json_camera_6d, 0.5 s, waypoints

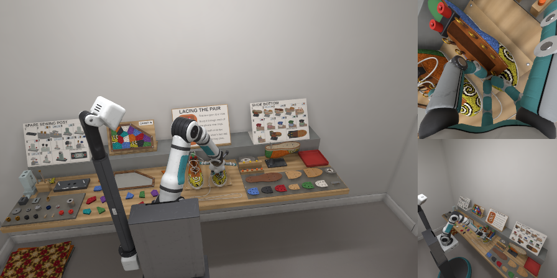R 57 202 1764, 5 41 91, -7 91 -41, 13, tips 0 -15 133, 112 -37 129, 9 12 133, -8 11 133, -111 -36 131. Base. Camera 1203, -5 -85 -53
{"arm": {"position": [0.057, 0.202, 1.764], "rotation": [0.996, 0.037, -0.077, -0.065, 0.910, -0.411], "gripper": 0.013, "thumb": [0.000, -0.015, 0.133], "index": [0.112, -0.037, 0.129], "middle": [0.009, 0.012, 0.133], "ring": [-0.008, 0.011, 0.133], "little": [-0.111, -0.036, 0.131]}, "base": [0.000, 0.000, 0.000]}

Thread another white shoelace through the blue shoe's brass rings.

{"arm": {"position": [0.077, 0.198, 1.750], "rotation": [0.895, -0.049, 0.444, 0.254, 0.874, -0.414], "gripper": 0.013, "thumb": [0.000, -0.015, 0.133], "index": [0.112, -0.037, 0.129], "middle": [0.009, 0.012, 0.133], "ring": [-0.008, 0.011, 0.133], "little": [-0.113, -0.037, 0.129]}, "base": [0.000, 0.000, 0.000]}
